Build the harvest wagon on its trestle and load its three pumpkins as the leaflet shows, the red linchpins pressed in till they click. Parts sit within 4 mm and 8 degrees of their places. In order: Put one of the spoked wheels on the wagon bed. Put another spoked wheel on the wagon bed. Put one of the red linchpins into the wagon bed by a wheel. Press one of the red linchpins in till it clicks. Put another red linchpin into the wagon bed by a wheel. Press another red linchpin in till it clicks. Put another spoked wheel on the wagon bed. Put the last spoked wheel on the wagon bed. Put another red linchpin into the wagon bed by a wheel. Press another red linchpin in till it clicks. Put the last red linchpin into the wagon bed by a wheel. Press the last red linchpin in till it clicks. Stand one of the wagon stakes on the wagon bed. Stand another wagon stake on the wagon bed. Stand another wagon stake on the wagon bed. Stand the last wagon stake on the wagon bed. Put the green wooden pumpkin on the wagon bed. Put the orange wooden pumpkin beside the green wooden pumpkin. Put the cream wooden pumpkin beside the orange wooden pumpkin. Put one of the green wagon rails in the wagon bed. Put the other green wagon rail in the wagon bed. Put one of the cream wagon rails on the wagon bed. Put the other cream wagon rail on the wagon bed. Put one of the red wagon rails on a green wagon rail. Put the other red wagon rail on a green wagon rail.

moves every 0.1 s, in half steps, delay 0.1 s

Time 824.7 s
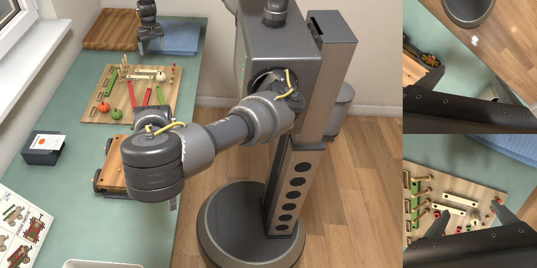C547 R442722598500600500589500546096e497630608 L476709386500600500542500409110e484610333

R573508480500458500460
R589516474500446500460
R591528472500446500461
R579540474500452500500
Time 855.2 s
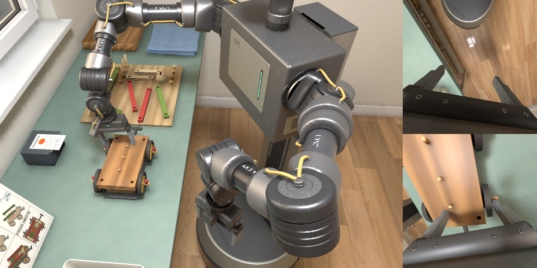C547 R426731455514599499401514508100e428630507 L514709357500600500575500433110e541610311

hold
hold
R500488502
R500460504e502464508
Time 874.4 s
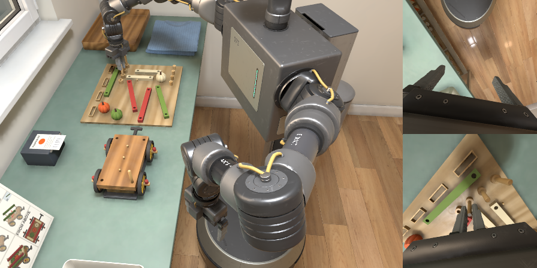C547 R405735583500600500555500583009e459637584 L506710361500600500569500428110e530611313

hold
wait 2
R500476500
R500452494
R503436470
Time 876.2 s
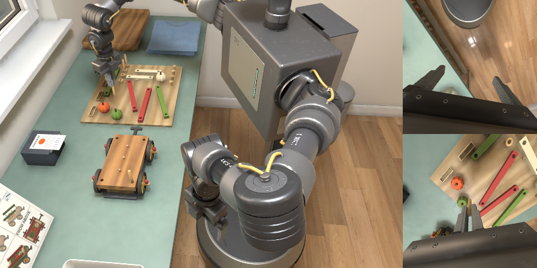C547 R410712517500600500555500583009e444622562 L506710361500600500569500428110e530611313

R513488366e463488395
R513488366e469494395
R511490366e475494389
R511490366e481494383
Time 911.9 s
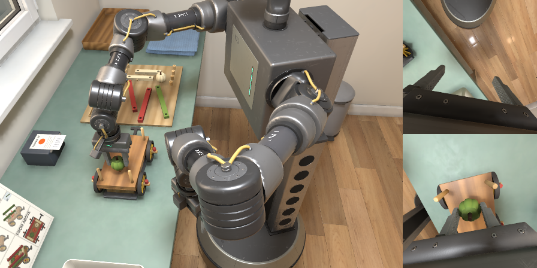C547 R433720422500600500400500507048e449628477 L496710367500600500562500421110e515611318

R498518498502500500500
R500522500
R500518500
R500512502
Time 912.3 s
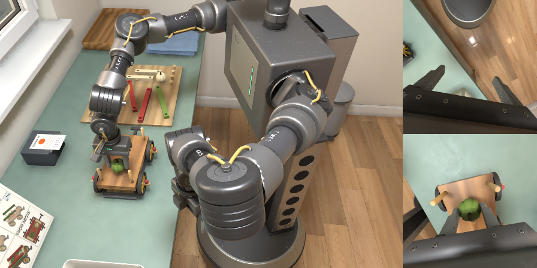C547 R432723421500600501400500507048e449630475 L496710367500600500562500421110e515611318

hold
hold
R500498500
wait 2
R500504500
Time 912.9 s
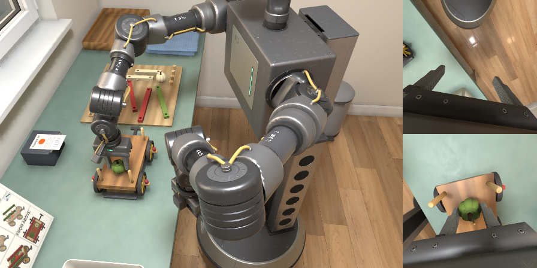C547 R432724421500600501400500507048e449631475 L496710367500600500562500421110e515611318

R500510500
hold
hold
hold
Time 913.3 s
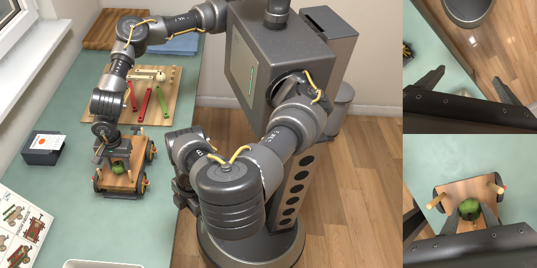C547 R432726421500600501400500507048e450632475 L496710367500600500562500421110e515611318

R500500500500500500514
hold
hold
hold
hold
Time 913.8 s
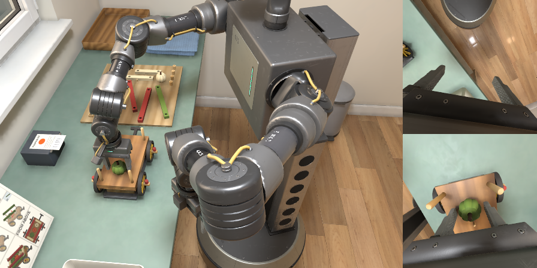C547 R432726421500600501400500507062e450632475 L496710367500600500562500421110e515611318

hold
R502476502
R500450502
R496430506
R494424518500502500500
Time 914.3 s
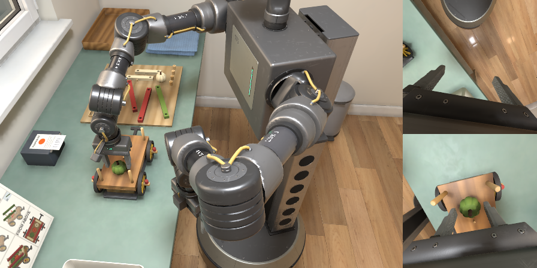C547 R432721422500600501400500507062e449629476 L496710367500600500562500421110e515611318

R481430552e480440560
R466444587500502500504
R457466613500502498500
R453488623500504498500
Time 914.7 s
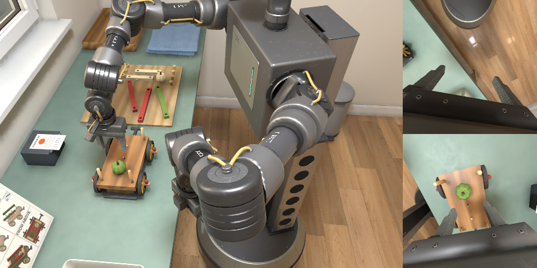C547 R429707431499600501400499508062e446617486 L496710367500600500562500421110e515611318

R451504627
R453512623500502500500
R453520623500504500500
R453524623
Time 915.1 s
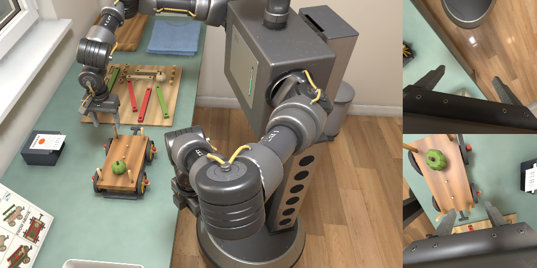C547 R419707456500600500401500510066e440616510 L496710367500600500562500421110e515611318

R453528623500504500500
R453530625
R453532623500502500500
R453532623500504500500
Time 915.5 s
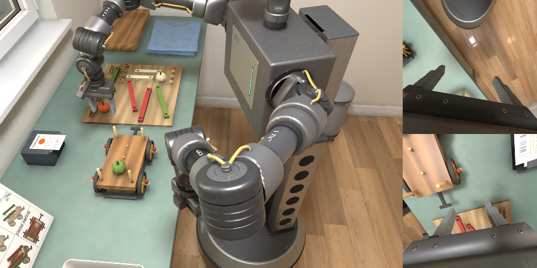C547 R409712481500600500401500513066e439619530 L496710367500600500562500421110e515611318

R453536619e508516562
R453540617500504500500
R457544609
R464550597e507544542
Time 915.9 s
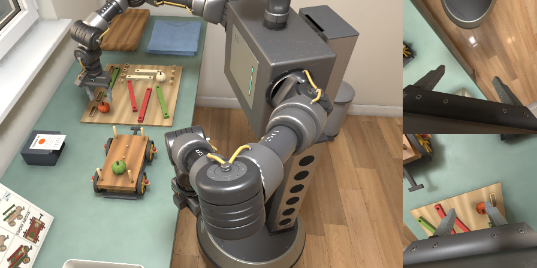C547 R400719506500600500401500515066e441623543 L496710367500600500562500421110e515611318

R476550561e501548526
R491546530
R496526506
hold
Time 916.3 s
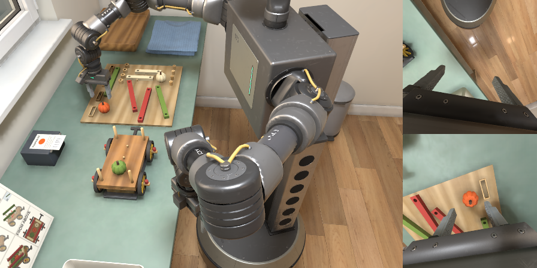C547 R395729520500600499401501516066e442631548 L496709367500600500562500421110e515610318

hold
hold
R502500502500502500500
hold
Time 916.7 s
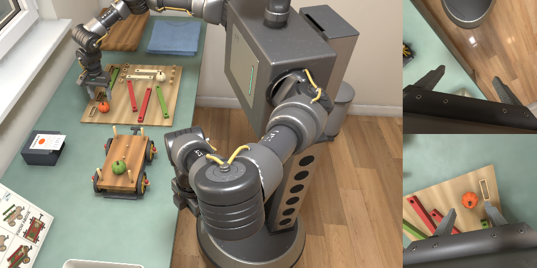C547 R395731520500600500401500516066e442632548 L496710367500600500562500421110e515610318

R500500500
R500508498
R500526498
R500542498
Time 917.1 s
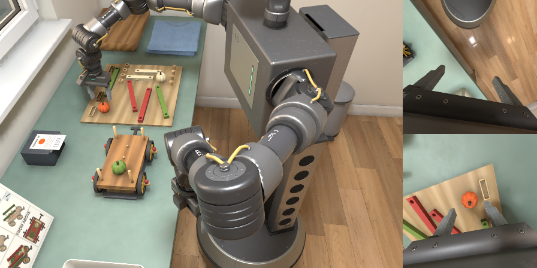C547 R395731520500600500401500516066e442633548 L496710367500600500562500421110e515610318

R500550500
R500548500
R500542500
R500530500
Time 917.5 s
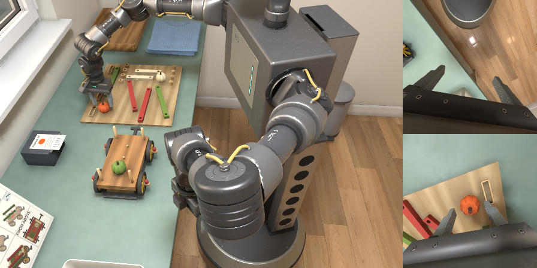C547 R395741520500600500401500516066e441639546 L496710367500600500562500421110e515610318

R500516500
R500504500
hold
R500498500500500502460
